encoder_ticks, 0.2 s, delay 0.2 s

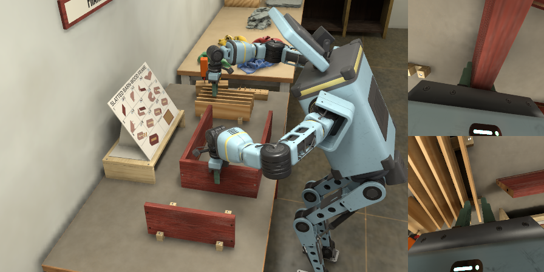R joints 124 14 -88 55 93 -93 -149, 649 -112 163, 1 4 -100, -18 98 3, 24. L joints 136 79 -116 115 -91 79 44, 425 422 67, 0 0 -100, 14 -99 0, 19. Torso joints 368. Base. Camera -59 1610 1117, 35 -76 -55, -92 -39 -3
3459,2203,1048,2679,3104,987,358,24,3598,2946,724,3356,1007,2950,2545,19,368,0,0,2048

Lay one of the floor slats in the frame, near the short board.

3456,2201,1047,2679,3103,988,359,24,3592,3027,741,3319,994,2967,2448,0,368,0,0,2048
